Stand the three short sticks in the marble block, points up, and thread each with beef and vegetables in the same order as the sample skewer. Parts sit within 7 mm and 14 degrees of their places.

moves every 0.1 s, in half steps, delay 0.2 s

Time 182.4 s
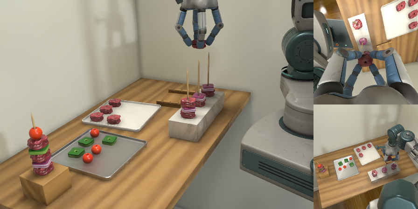C523 R532557507498600501497499600036t500472657i529500657m500527657r471500658e603498491

Ri493502498r506502498
R500502500499500498500i493502497r507502497
Ri492502497r507502497
R498504499i492502497r507502497
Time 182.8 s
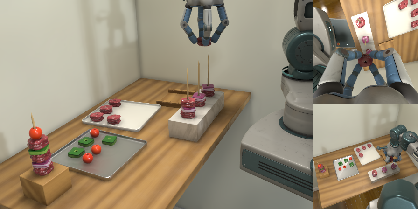C523 R533557507500600500497500600036t500472657i529500657m500527657r471500658e604498491

R491516488i493502497r507502498
R481528476i493502497r506502498
R478536473i493502497r506502498
R481536476t500503499i493502498r507502498
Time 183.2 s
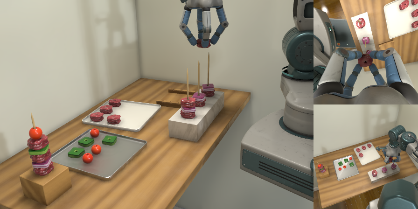C523 R532559505500600500497500600036t500472657i529500657m500527657r471500657e603498491

R490534484i493502498r507502498
R496532493i493502498r507502498
R500538500i492502498r507502498
R501546502i492502497r507502497
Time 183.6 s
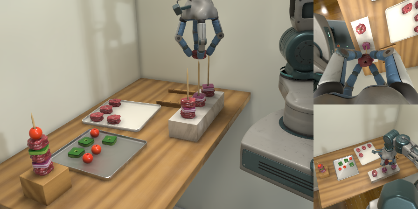C523 R529567501500600500497500600037t500472657i529500657m500527657r471500658e600498491

R499564502i492502497r507502497
R499580502i493502497r507502498
R499588502i493502497r507502498
R499584502i493502497r507502498
